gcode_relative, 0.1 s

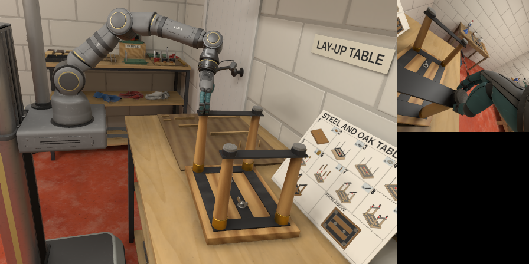R 478 -260 257, 0 0 -100, -48 -88 0, 27, tips 8 20 104, 21 57 105, 6 60 105. Base. Camera 167 -1115 571, 30 87 -40, 95 -29 9

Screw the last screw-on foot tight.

G91 G1 X0.0 Y0.0 Z0.0 A0.0 B0.0 C0.0 S12.0
M100 (thumb) -8.7 -15.2 8.7
M100 (index) 1.0 6.5 2.6
M100 (middle) -0.2 8.3 4.0
